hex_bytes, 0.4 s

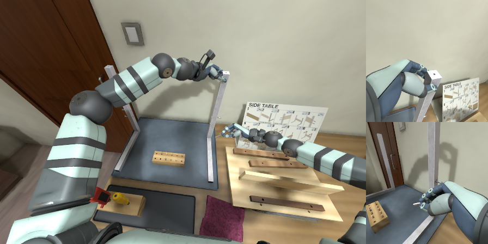R 207 504 368, -82 57 -7, -21 -19 96, 0, tips 13 34 103, 20 43 105, 5 43 104, -9 36 47. L 169 254 476, 88 47 -10, -12 1 -99, 19, tips 12 -22 104, 19 -54 106, 4 -54 105, -8 -36 47. Base. Head 6 48. Camera 700, 0 74 67, 100 0 0

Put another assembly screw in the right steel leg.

6109DF5385EFBFC9A8FFF800800800800800800800800800800800800800800800800800800F3A800800800800800800800800800800800800800800800800800
